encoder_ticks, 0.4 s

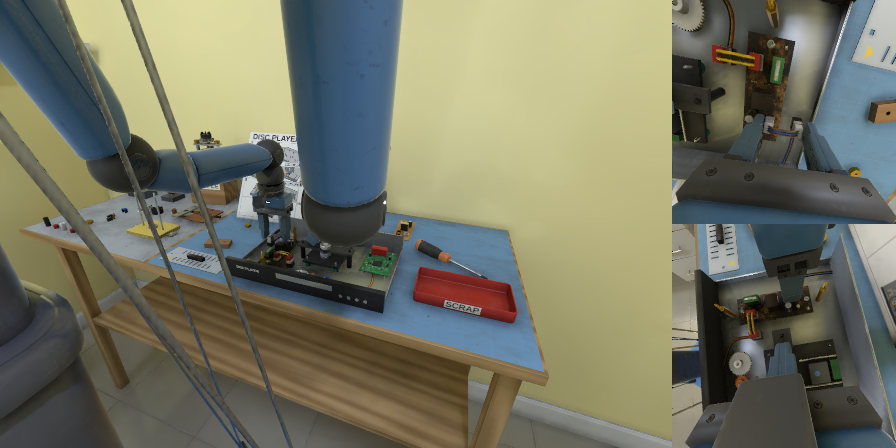R joints -12 7 81 32 -82 -81, 463 -10 68, 0 54 -84, 100 1 1, 0. L joints -14 11 78 0 -89 14, 486 116 42, 0 0 -100, -2 100 0, 55. Torso joints 794. Base. Camera -161 -307 436, 85 32 -43, 36 -93 1
1906,2123,2975,2416,1120,1124,0,1894,2171,2934,2051,1041,2212,55,794,0,0,2048

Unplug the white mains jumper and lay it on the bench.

1904,2129,2944,2412,1136,1117,0,1895,2176,2925,2051,1045,2211,15,792,0,0,2048
